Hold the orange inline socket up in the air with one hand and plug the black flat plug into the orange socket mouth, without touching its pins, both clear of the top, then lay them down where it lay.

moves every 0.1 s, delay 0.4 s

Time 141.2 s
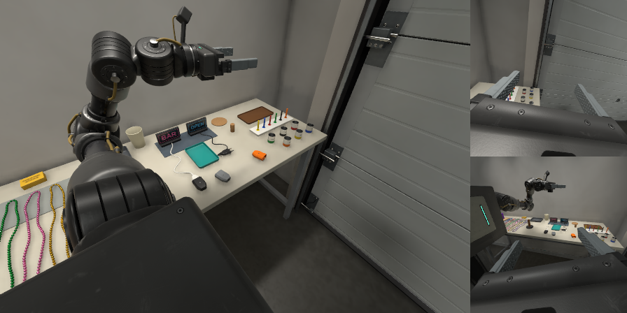C541 R598559283420507560558479579110e636579182 L504535390586507550550501414110e406577356

hold
L506504502499501500500
L514510506499503499494
L525518512498506498500
L534525516497508497488
L539532518496510496500
L538537517495511495495
L534542515495513495500
L530547513496514496494e507509502
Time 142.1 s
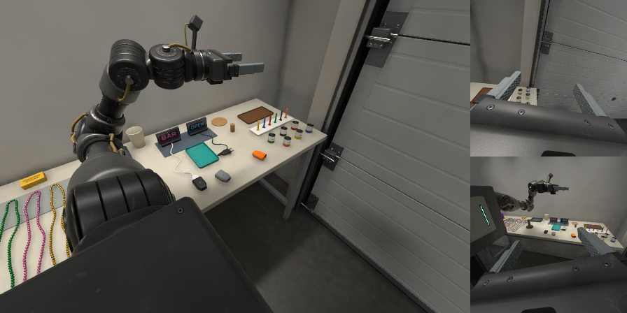C541 R598559283420507560558479579110e636579182 L512540393589507545545498411098e407578357

L525551510497515497500e508508503
L519555508498515498494e510508504
L514556506501516501500
L510557504503516505495
L506553502505515509500
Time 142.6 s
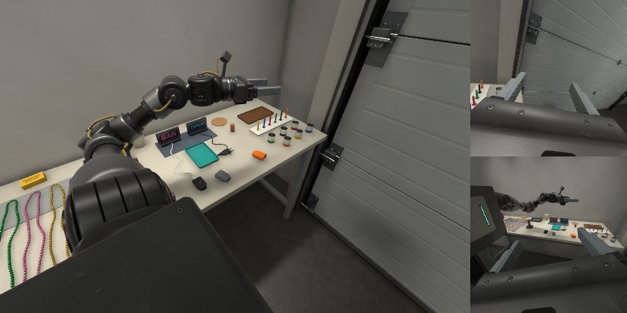C541 R598559283420507560558479579110e636579182 L529561401597503524524488404087e410582358

L503549501507514513497
L500541501508512515500
L499536502508510516497
L498531502508508516500
L497528502509508517500
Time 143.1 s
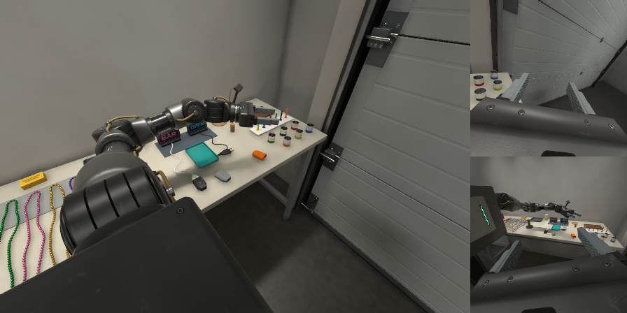C541 R598559283420507560558479579110e636579181 L535589404599511497498492400073e416583362

L497525501509508518500
L498522501509507518496
L498520502508506518500
L497518502508506518500
L497517502508506518500
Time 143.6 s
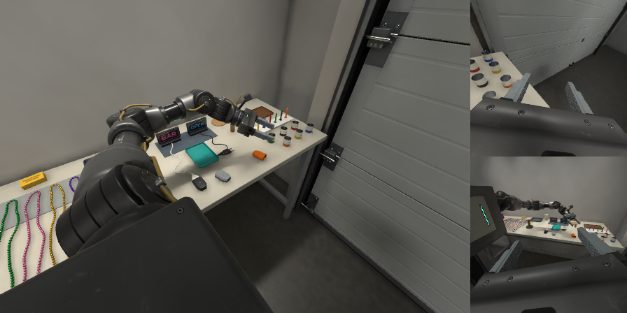C541 R598559283420507560558479579110e636579182 L535606405591539485482504402070e425577368

L497516503509506519497
L497515503509506519500e527485509
L496514503508505519500e525481508
L496513503508505519500e527480508
L497511504508504518497e528479508
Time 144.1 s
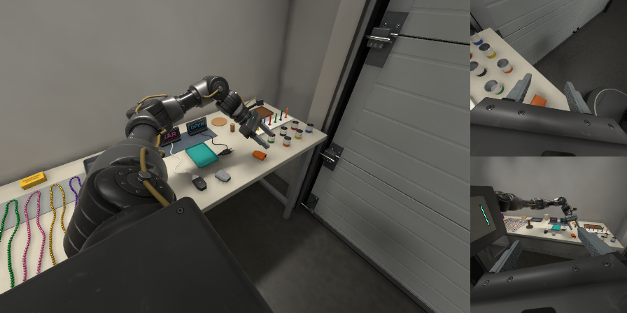C541 R598559283420507560558479579110e636579182 L533616406572567483469510406063e437574374

L497510504508504518500e529479507
L497508504508504519500e532478505
L497507504508504519500e534479504
L497507504508503519500e535480502
Re500498498 L497508504508503519500e537480499
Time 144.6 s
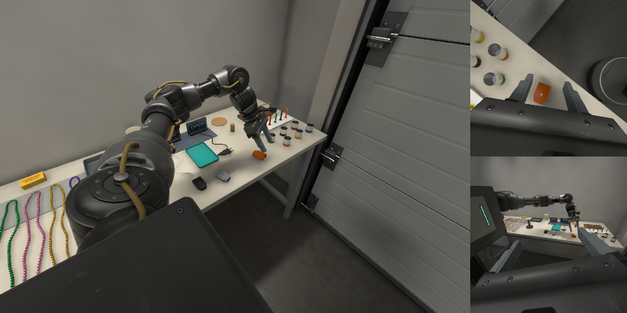C541 R598559283420507560558479579110e636579182 L531623408545589489457511410060e451565379

L497507504508504519497e539477497
L496506504507504519500e541478495
L497505504507503518497e538484494
L497504504506502514500e535487493
L497504503505502511500e526493494
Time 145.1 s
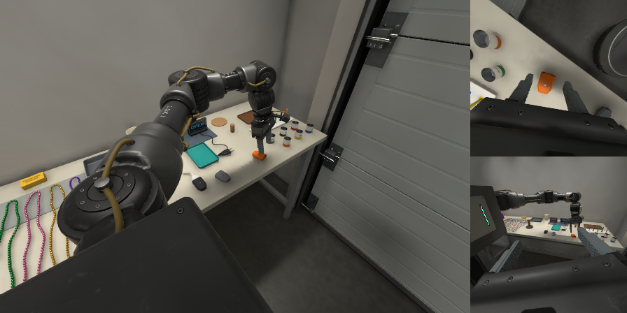C541 R598559283420507560558479579110e636578181 L530627410513599499448506415060e468554380

L498501502503501507500e515495496
L500501500501501503500
hold
hold
hold
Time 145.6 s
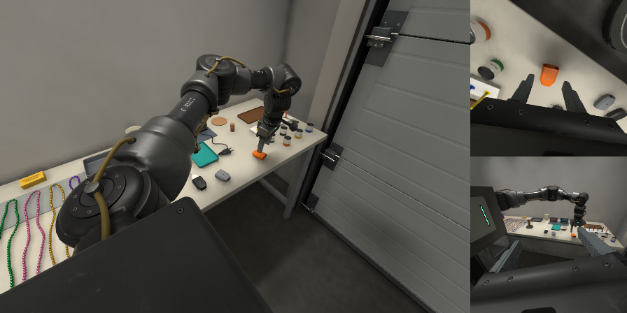C541 R598558283420507560558479579110e636579181 L528629412488599509443501418056e485546377

L500508499e502497499
L500517497500501500500e503499499
L500523497e504502499
L500525498e503507500
L500523500e503509500
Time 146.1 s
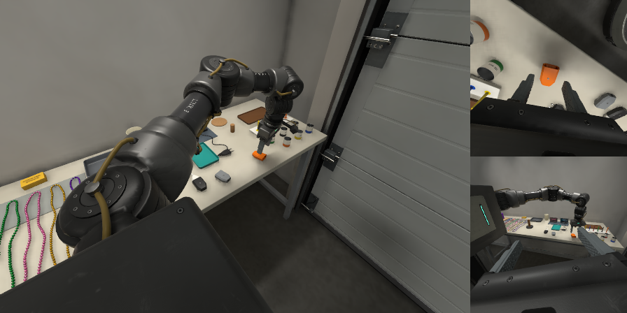C541 R598559283420507560558479579110e636579181 L528630412486599510443500418056e488546377

L499518501
L499510500
hold
L500501500500500500460
L500501500500500500460
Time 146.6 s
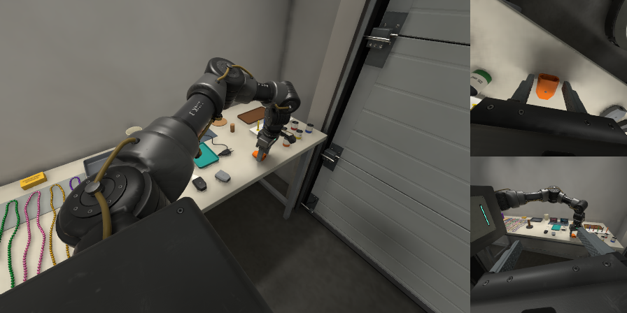C541 R598559283420507560558479579110e636578181 L528641411486599510442500418056e490548377

L500501500500500500460
L499501500500500500460
L499501500500500500490
L499501500500500500490
L499501500500500500490
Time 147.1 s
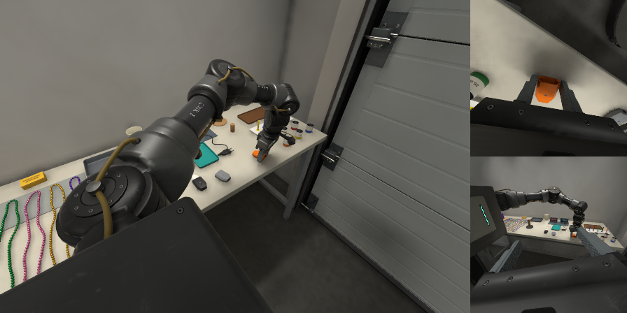C541 R598559283420507560558479579110e636578181 L528642411486599510442500418039e490549377

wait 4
R495504506499502499500 L499490500
R489509512497505498494 L500478499
R483514518495507496500 L501468496499496501500
R479518523494509495490 L502468491498491501500e506478496
R476521527494511494500 L504478486496486502500e511482494
R474524530493513494495 L504490483495483502500e515489494
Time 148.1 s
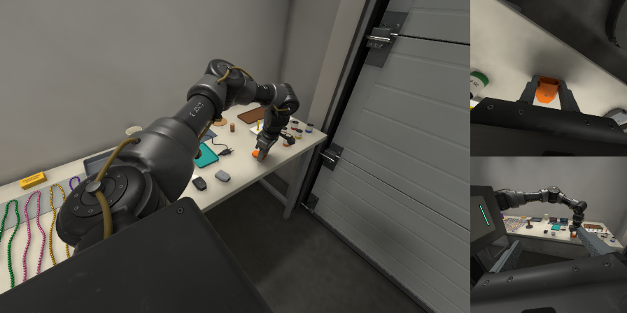C541 R597559284421508561558479578110e636579182 L528641411486599510442500418039e489548377

R474524531492513494500 L504496483495481503500e515494494
R473524531492513494496 L504497483495481503500e514495494
R473524531492514493500 L504497483495481502500e513496495
R473524530492514493496 L504497483495481502500e510498496
R473524530492513493500 L505497484495481502500e511499496
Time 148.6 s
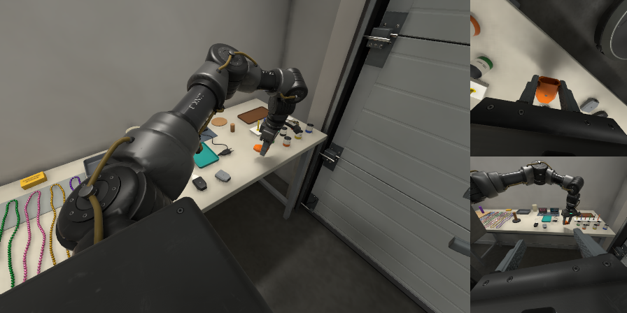C541 R586569296433521572569481570095e635581189 L529629406483599503457495410039e492540375

R474525530492513494495 L504498484495481503500e510499496
R474524530492514494500 L504497485495481502500e508498497
R473524529493514493496 L504497485495481502500e504498498
R473524529492513493500 L504497485494481502500e502501499
R473524529492513493495 L504497485494481502500e501502500
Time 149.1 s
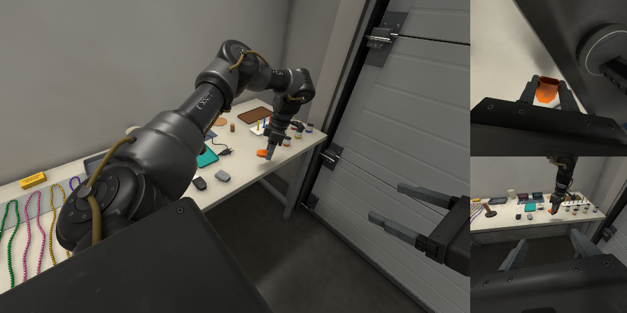C541 R572581312454538581581481555087e632581208 L532628398481597488490486402039e498538373

R474523529492513493500 L505497486495481502500e499501501
R474524529493513494494 L505498486495481503500e497499501
R477525530493512494500 L504497485495481502500e493500503
R480526530494510495493 L505497485495481502500
R488524529496506497500 L505497486495481502500
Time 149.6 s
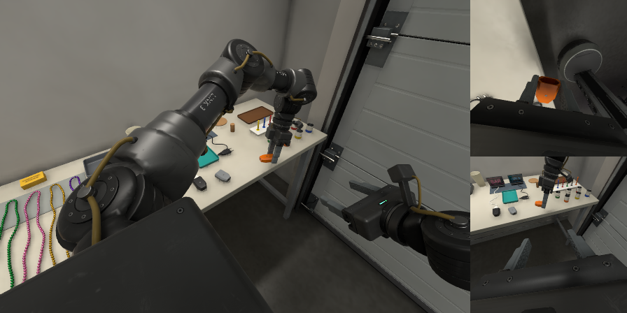C541 R559593327478552582590478538073e621576234 L534626390484595472524477406039e500538372

R495523527498503499496 L505497486494481503500e488503505
R500518522 L506497486495481503500e486501505
R501513515 L507497486495481502500
R500506508 L506496486495481502500
L505496487495481502500
